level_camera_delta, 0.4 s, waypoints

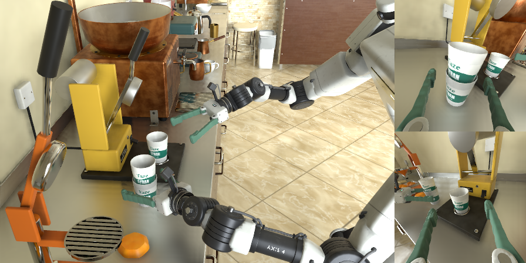R -58 649 1134, -83 26 -50, -52 -2 86, 124. L -164 691 885, -67 21 72, 73 -2 68, 124. Camera 1643, -1 50 87, 100 1 0

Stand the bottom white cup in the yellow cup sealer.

R514489508500500500500 L529491469500500500500
